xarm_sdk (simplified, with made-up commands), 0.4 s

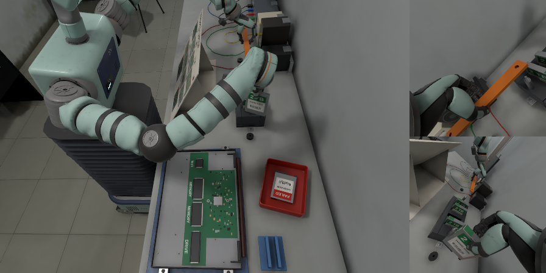R 625 -125 208, 0 0 -100, 37 93 0, 11, tips 13 25 104, 20 49 105, 6 48 106. L 612 234 156, 0 0 -100, -100 -2 0, 17, tips 13 -24 105, 20 -54 105, 6 -54 105. Base. Camera 532 -664 743, -10 58 -81, 99 4 -9
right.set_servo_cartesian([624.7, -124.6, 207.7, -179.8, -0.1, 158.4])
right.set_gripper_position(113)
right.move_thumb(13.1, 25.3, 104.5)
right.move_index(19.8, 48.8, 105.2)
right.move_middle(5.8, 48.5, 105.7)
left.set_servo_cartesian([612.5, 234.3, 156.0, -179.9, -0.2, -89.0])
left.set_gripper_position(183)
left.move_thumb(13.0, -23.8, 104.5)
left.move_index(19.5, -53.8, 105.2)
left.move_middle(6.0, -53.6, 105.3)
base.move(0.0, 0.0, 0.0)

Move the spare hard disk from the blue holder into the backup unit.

right.set_servo_cartesian([618.9, -22.5, 197.8, -179.8, 0.1, 175.0])
right.set_gripper_position(0)
right.move_thumb(13.8, 35.5, 101.8)
right.move_index(19.8, 44.8, 104.2)
right.move_middle(5.3, 42.9, 103.3)
left.set_servo_cartesian([612.4, 234.7, 156.2, -179.9, -0.2, -89.0])
left.set_gripper_position(26)
left.move_thumb(13.6, -36.3, 101.5)
left.move_index(18.9, -48.9, 103.3)
left.move_middle(5.6, -47.2, 102.5)
